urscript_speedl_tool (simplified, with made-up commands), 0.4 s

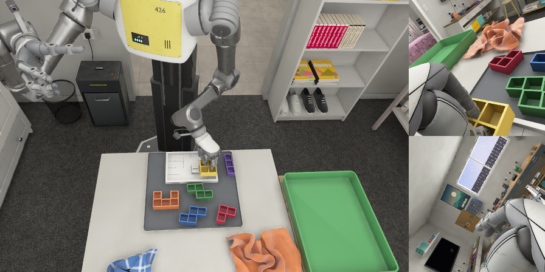R -279 412 504, 96 -15 -23, -23 4 -97, 104, tips 9 -10 133, 25 112 135, 7 113 135, -11 113 131. L 82 1021 631, 6 98 -20, -77 17 62, 0, tips 17 -39 133, 17 -61 135, 7 -49 68, -11 -47 60. Base. Camera 1087, 5 79 61, 100 -6 0

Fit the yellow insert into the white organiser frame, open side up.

right: speedl(in_tool([0.000, 0.000, 0.000, 0.00, 0.00, 0.00]), a=5)
right: rq_move(0)
right: set_thumb([0.000, 0.000, 0.000])
right: set_index([0.000, 0.000, 0.000])
right: set_middle([0.000, 0.000, 0.000])
right: set_ring([0.000, 0.000, 0.000])
left: speedl(in_tool([-0.006, 0.009, 0.044, -0.03, 0.00, 0.00]), a=5)
left: rq_move(255)
left: set_thumb([0.000, 0.000, 0.000])
left: set_index([0.000, 0.000, 0.000])
left: set_middle([0.000, 0.000, 0.000])
left: set_ring([0.000, 0.000, 0.000])
set_base([0.000, 0.000, 0.000])
